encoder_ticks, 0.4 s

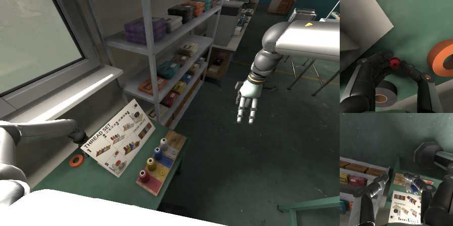R joints 120 32 -123 86 -74 25 -40, 606 -247 1222, 3 0 -100, -100 0 -3, 34, tips 0 -27 145, 23 103 129, 0 25 147, -23 102 130. L joints 61 63 -113 62 -40 8 36, 414 589 818, 0 0 -100, -49 87 1, 20, tips 0 17 144, 23 -15 145, 0 -21 147, -23 -15 145. Torso joints 924. Base. Camera 133 15 1649, 65 11 -75, 16 -99 0
3408,2409,644,3022,1205,2327,1597,34,0,-27,145,23,103,129,0,25,147,-23,102,130,2742,2762,757,2755,1597,2144,2453,20,0,17,144,23,-15,145,0,-21,147,-23,-15,145,924,0,0,2048

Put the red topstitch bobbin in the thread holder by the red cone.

3408,2409,644,3022,1205,2327,1597,34,0,-27,145,23,103,128,0,25,147,-23,103,129,2752,2775,759,2774,1588,2136,2452,5,0,9,141,23,-12,145,0,-10,144,-23,-13,145,924,0,0,2048
